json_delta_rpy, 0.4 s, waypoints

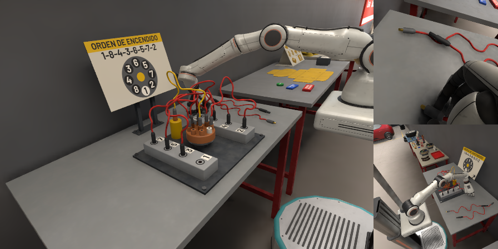R 818 119 825, 31 9 -95, -27 -95 -17, 6, tips 24 46 155, 26 85 157, 9 62 105, -14 57 94, -30 56 84. Base. Camera 40 1052 1328, 61 -67 -43, -76 -65 -7

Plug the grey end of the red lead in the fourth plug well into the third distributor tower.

{"arm": {"position": {"x": 0.1, "y": 0.3, "z": 0.1}, "rotation": {"roll": -0.1, "pitch": -0.1, "yaw": 0.2}, "grip": 0.00, "thumb": {"thumb_x": 2.9, "thumb_y": 24.0, "thumb_z": -11.9}, "index": {"index_x": 4.8, "index_y": -24.2, "index_z": -13.6}, "middle": {"middle_x": 0.0, "middle_y": -1.0, "middle_z": -5.0}, "ring": {"ring_x": 0.0, "ring_y": 0.0, "ring_z": -4.0}, "little": {"little_x": 1.0, "little_y": 0.0, "little_z": -4.0}}}
